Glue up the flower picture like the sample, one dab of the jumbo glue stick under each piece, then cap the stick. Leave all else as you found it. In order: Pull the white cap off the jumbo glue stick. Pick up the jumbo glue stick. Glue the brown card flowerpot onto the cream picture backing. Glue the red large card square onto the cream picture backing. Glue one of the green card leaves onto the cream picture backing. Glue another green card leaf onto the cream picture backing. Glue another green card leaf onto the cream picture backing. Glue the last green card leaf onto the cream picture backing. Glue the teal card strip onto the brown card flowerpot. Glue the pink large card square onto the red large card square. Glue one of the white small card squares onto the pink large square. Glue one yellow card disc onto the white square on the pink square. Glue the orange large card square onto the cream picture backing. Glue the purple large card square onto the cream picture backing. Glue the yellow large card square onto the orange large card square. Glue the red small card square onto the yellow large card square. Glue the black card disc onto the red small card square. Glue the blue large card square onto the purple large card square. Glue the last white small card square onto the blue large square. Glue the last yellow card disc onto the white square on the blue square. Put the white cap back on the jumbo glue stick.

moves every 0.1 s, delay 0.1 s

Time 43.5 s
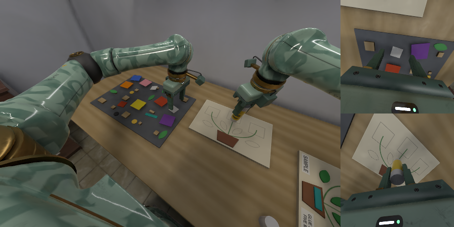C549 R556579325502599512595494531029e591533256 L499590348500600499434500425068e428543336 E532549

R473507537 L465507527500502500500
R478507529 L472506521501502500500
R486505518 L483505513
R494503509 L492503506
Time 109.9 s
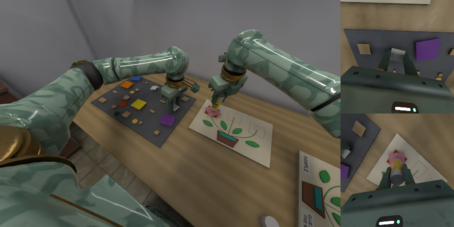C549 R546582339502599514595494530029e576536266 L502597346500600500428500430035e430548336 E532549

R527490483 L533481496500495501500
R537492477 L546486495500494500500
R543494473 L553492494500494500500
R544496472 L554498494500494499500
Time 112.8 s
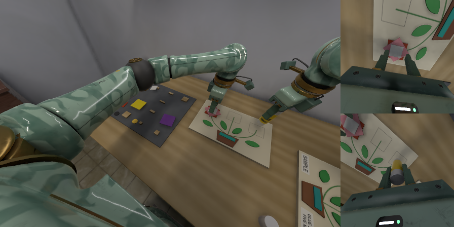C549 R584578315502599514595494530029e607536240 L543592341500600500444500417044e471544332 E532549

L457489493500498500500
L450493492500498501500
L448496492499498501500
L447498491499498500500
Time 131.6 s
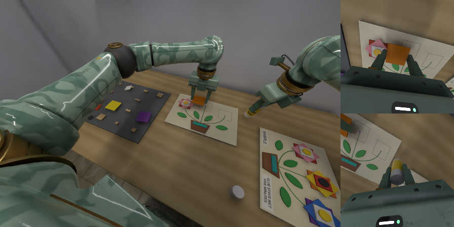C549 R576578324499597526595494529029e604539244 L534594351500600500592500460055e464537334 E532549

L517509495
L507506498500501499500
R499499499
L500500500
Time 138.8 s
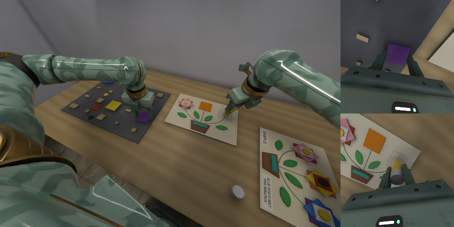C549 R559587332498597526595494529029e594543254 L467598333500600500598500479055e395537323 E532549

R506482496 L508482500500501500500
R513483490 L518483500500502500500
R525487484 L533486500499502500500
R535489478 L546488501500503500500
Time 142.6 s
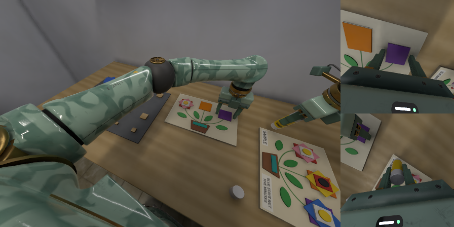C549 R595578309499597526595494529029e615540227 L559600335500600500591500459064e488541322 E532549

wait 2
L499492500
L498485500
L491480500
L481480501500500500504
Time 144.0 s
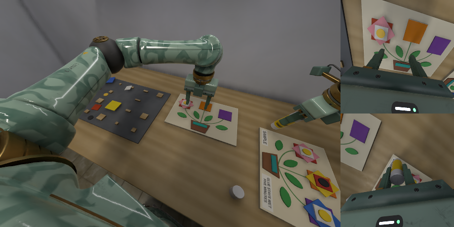C549 R595578309498597526595494529029e615541227 L519588340501600500592499461068e443533338 E532549

R493499503 L443500506
R485499508 L444500506
R474499517 L443500506500499501500
R464499523 L443500506
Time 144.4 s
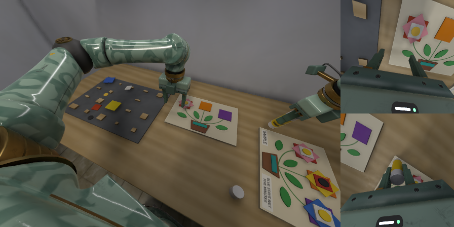C549 R591578312499597526596494529029e612540232 L495588344501600500592499461068e420534335 E532549

R459499526e478500533 L443500506
R458499527 L444500506
R457499527 L443500506
R457499527 L443501506500499501500
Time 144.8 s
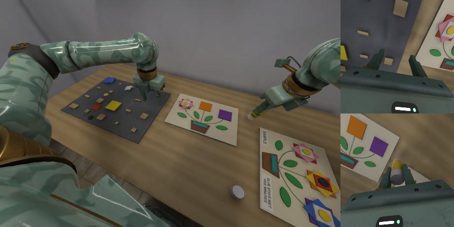C549 R573578324499597525595494529029e602539247 L471589347500600500592500462068e399535325 E532549

R456500527 L444501506
R456502528 L444502506
R458504527 L445505505
R460505526 L447506505500499500500
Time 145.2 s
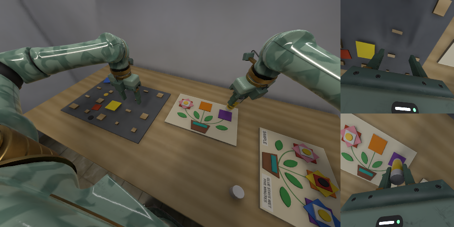C549 R555579337498597525596494529029e586538260 L447590350500600500593500462068e383536311 E532549

R466506522 L455506504
R472506517 L464507503
R483505511 L478506502
R493504506 L490503501
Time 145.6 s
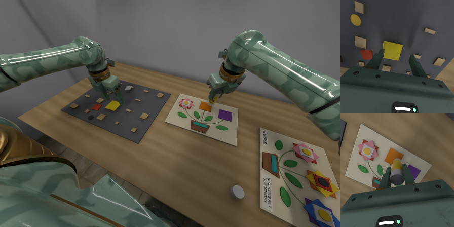C549 R542582345499597525595494529029e575538266 L430592351501600500593500463068e376536303 E532549

R498502502 L496501500
hold
hold
hold
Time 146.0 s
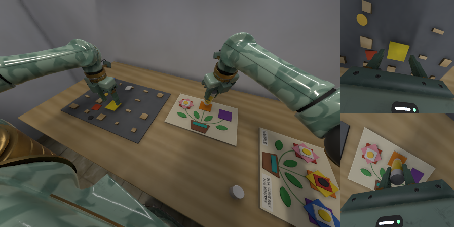C549 R540583347498597526595494529029e572539268 L427593352500600500593500463068e375536301 E532549

hold
hold
R500499499
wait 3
L500503500
R500500499 L500506500
R500503499 L500508499
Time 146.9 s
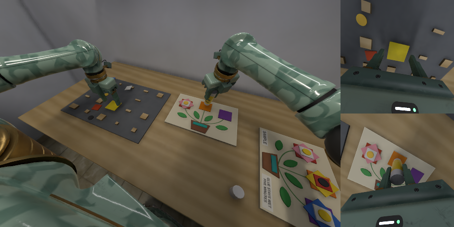C549 R540583347498597526595494529029e572539267 L427595352500600500593500463068e375536301 E532549

R500507499 L500509499
R500509499 L501509499
R500509499 L501507499
L500503499
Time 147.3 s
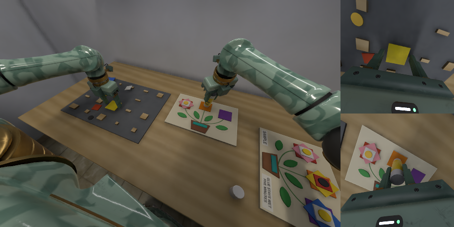C549 R540587346498597526596494529029e572541267 L427599352500600500593500463068e376536302 E532549

hold
R500502500
L500500500500500500485
hold
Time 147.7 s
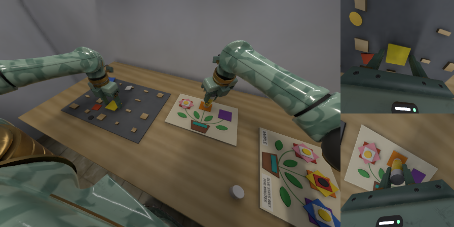C549 R540587347498597526595494529029e573541267 L427599352500600500593500463063e376536302 E532549

hold
hold
hold
L500500500500500500497
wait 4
L501500500
hold
hold
hold
R500494500 L500493500
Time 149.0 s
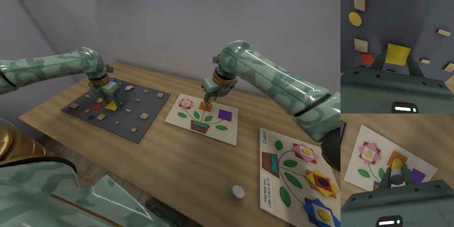C549 R540587347498597526595494529029e572541267 L427599352500600500593500463055e376536302 E532549

R501487498 L501486499
R503483492 L508482499500498500500
R507485484 L517483499500496500500
R515489472 L532486500500494500500
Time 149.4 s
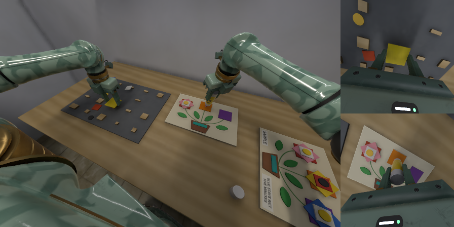C549 R542581343499596526595493529029e577538266 L431593352500600500594500466055e377536304 E532549

R521492462 L544489500500491500500
R525494456 L551491499500490500500
R525496454 L552494499500491500500
R524498453 L553497500500491500500e535498533
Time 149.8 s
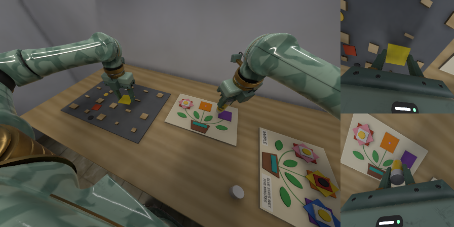C549 R551578325499596527595493529029e595538254 L452589352500600500598500479055e389537317 E532549

R523500456 L552499500500490500500
R521500461 L553499499500490500500
R516500469 L553500499500491499500
R510499480 L553500500500490499500
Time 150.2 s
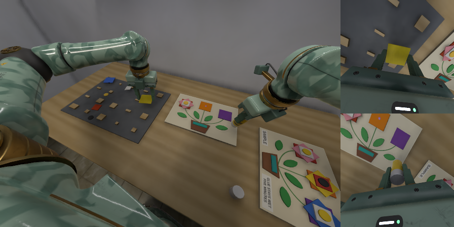C549 R559578309498596527595493529029e607537240 L475589351499600500600501493055e406536330 E532549

R505499490 L552500500500490499500
R502499496 L553499500500491499500
L553499500500491499500
L553499500500490500500
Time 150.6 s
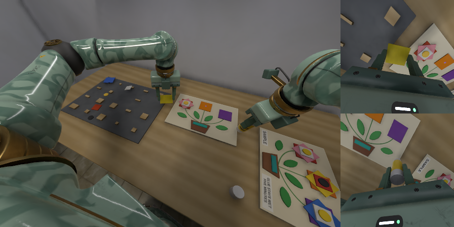C549 R561578306499597526595494529029e609537238 L498589351500600499600500507055e427534336 E532549

L553500500501490500500
L553502499501490499500
L553505500500490499500
L550508501500491499500
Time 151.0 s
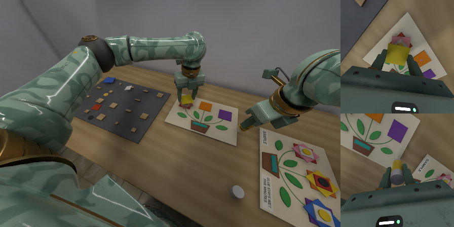C549 R561578307499597526595494529029e609537238 L521590351499600499597501523055e451533337 E532549

L547510500501491499500
L538511500501492499500
L529511500501493499500
L517508501500496499500
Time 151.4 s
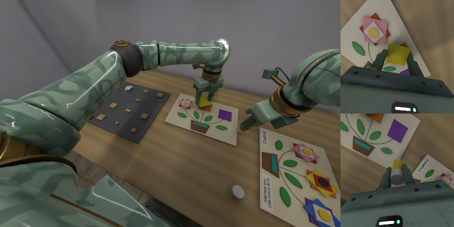C549 R561578307498597526595494529029e608537238 L537594350499600500594501533055e465535334 E532549

L508506501500498499500
hold
hold
hold
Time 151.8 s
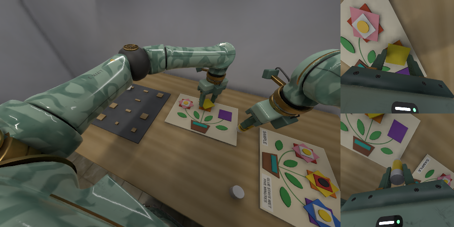C549 R561578307498597526595494529029e609537238 L540597351500600500593500536055e471537332 E532549

hold
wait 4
L499499499
hold
hold
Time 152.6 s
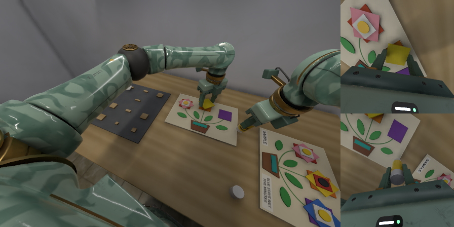C549 R561578307498597526595494529029e609537238 L540596351500600500593500536055e470537332 E532549

hold
L500504498
L500508497500499500500
L500508498
L500505499500500500509
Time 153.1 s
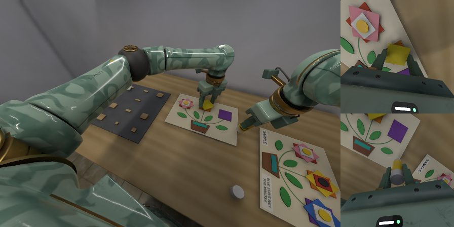C549 R561578307498597526595494529029e609537238 L540599350500600500593500537055e470538332 E532549

hold
hold
hold
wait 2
L499492499
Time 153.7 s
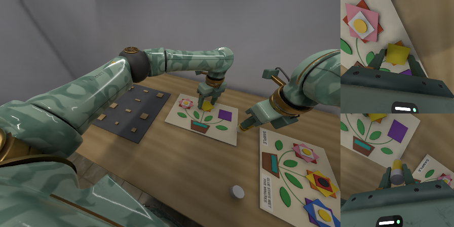C549 R561578307498597526595494529029e609537238 L540600350500600499593500536064e470538332 E532549

L498485499
L491481500501501500500
L481481499500503500484
L465484499500505500500
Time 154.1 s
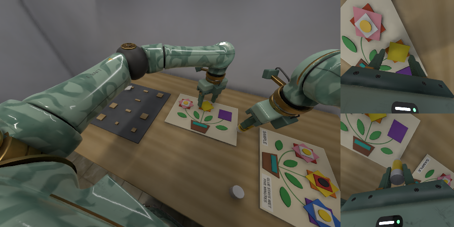C549 R561578307498597526595494529029e608537238 L537594350500600500594500535064e465534334 E532549

L453488500500506500500
L446492500500506500500
L444494499499506500500
L443497499499507501500
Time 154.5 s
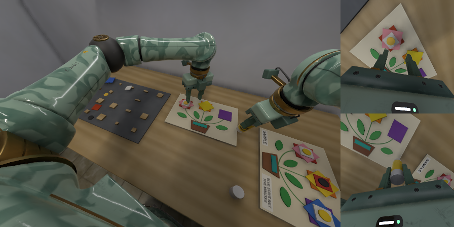C549 R561578307498597526595494529029e609537238 L517589350501600501596499527048e443532338 E532549

L443499499500507501500
L443500499500507501500
L442500499499507501500
L443500499499506500500
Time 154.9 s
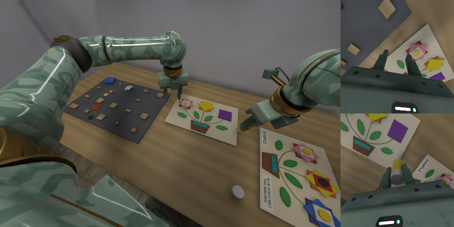C549 R561578307498597526595494529029e609537238 L493589350500600501599500517048e419533335 E532549

L443500499500506500500
L442500499500507501500
R499499501 L442500499500507501500
R496499506 L444500500500507501500
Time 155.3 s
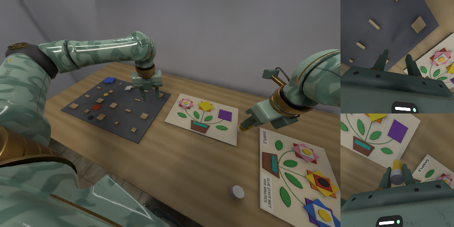C549 R561578307498597526595494529029e608537238 L469589350501600500600499507048e398535324 E532549

R492499514 L443500500500507501500
R485499527 L442500499500506501500
R479500537 L443500499500506501500
R476500543 L442502500499507500500
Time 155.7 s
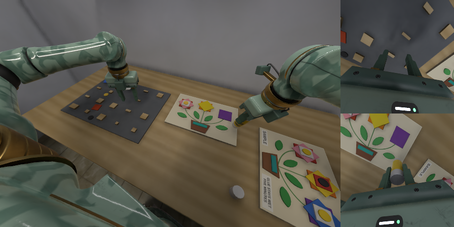C549 R556578316498597525595494529029e601537248 L444589350500600501600500497048e381536310 E532549

R475501545 L444504500499507500500
R475503545 L445505499500506501500
R476505543 L446507499501506501500
R479505537 L453509499500506501500e487503474
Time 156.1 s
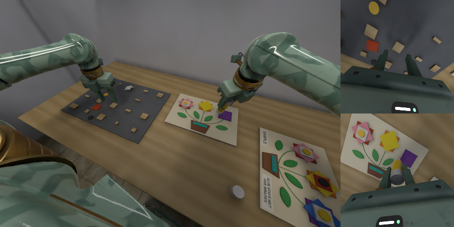C549 R546580335498597525595494529029e583537262 L420591351500600500599500487048e371536294 E532549

R484505529 L464509499500505501500e492505482
R491504518 L478507500500504500500
R495502509501499500500 L489504499
L496501499
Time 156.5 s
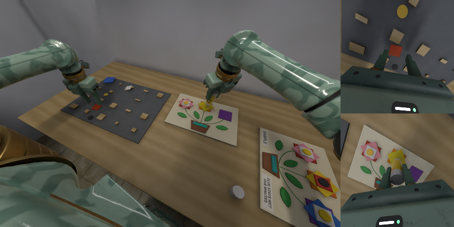C549 R540582346498597525595494529029e573538267 L407594351501600499598499480048e369537289 E532549

R500500501
hold
hold
hold
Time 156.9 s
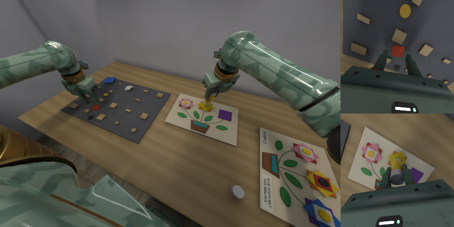C549 R540582346498597526595494530029e572538267 L406594351500600500598500480048e369537289 E532549

R500499499
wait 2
L500503500
R500500499 L500507500
R500503500 L501509499501501500500
R500507500 L501510499
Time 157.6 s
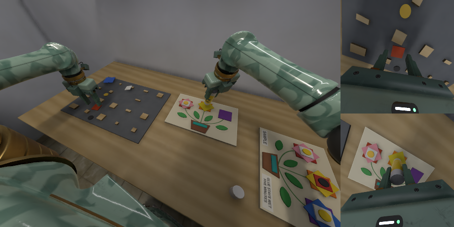C549 R540582346498597526595494530029e572538267 L406597351500600500598500480048e369537289 E532549

R500509499 L500510500
R500509499500501500500 L500508500
L500504499
R500501500
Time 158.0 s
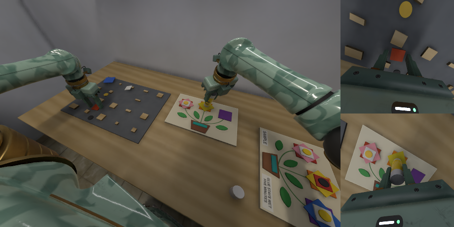C549 R540586346499597526595494529029e572540267 L406601351500600500598500479048e369537289 E532549

hold
L500500500500500500485
hold
hold
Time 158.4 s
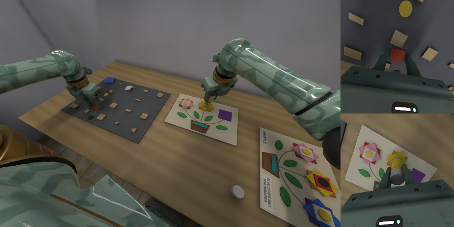C549 R540586347499597526595494529029e572540268 L406601351500600501598500479035e369537289 E532549

hold
L500500500500500500497
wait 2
R500494500 L501493499
R501487499 L502485499
R506484495 L508480499
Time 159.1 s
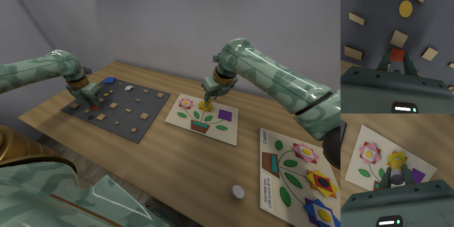C549 R540584346499597526595494529029e572539267 L406599351500600500598500479035e369537289 E532549

R513486490 L517479499500501500500
R525490484 L532482500500502500500
R535492479 L544486501500502500500
R540495475 L550490500500502500500
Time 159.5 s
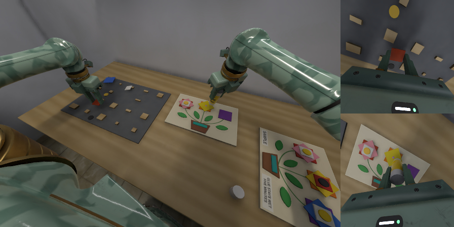C549 R548579341499597526595493529029e584538262 L417591351500600501597500477035e372536296 E532549

R541497474 L552494499500502500500
R541498473 L552497499499502500500
R540499474 L552499500499503500500
R534500478 L552499500500503499500
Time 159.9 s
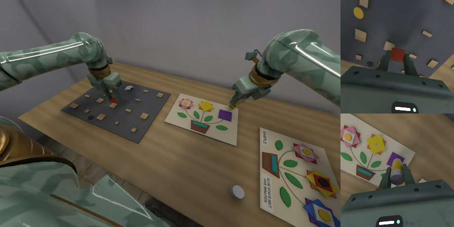C549 R565578330499596526595493529029e599539250 L439589350499600500597501474035e382536310 E532549

R527500483 L552499500e530497532
R517499489 L552499500500502500500
R509499494 L551499501501503500500
L552500500
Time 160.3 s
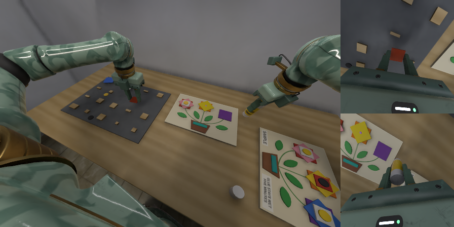C549 R575578324499597526595494529029e604539244 L462589350499600500596501471035e397535324 E532549

L552499500500502499500
L552499500500503499500
L552499500
L551500499500502500500
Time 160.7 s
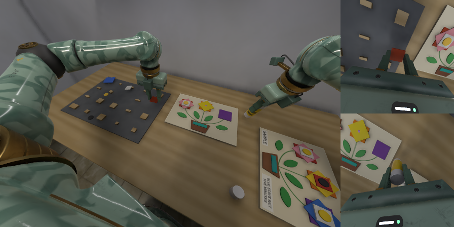C549 R576578324499597526595494529029e604539244 L484589350499600500595501467035e417534334 E532549

L551499500500503500500
L552499500
L552500500501502499500
L552502500501503499500
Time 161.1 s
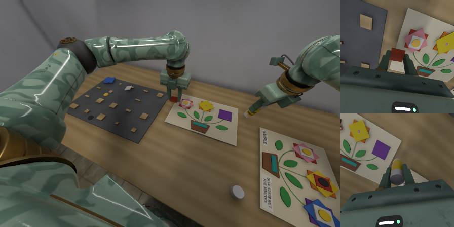C549 R576578324499597526595494529029e604539244 L507589350499600500594501465035e439534338 E532549

L551504500
L549506501500502499500
L547509501500503499500
L538510501
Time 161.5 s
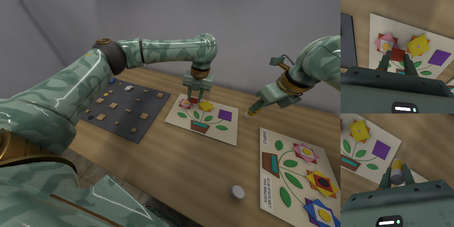C549 R576578324499597526595494529029e604539244 L529591350499600499592501461035e461536335 E532549

L527510500501501499500
L516508501501501499500
L507505501
L502502501
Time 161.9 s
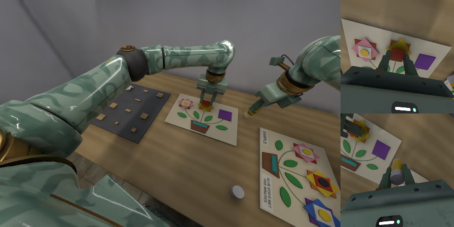C549 R576578324499597526595494529029e604539244 L540595350499600500591501459035e470538332 E532549

hold
hold
hold
hold
L500504499
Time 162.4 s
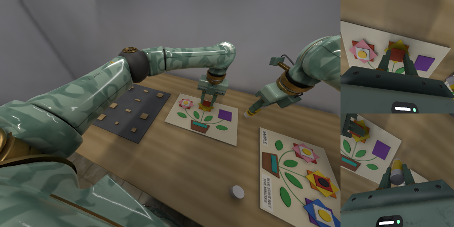C549 R576578324499597526595494529029e604539244 L540596350500600500591500459035e470539332 E532549

L500508499
L500507499
L499504500500500500509
hold
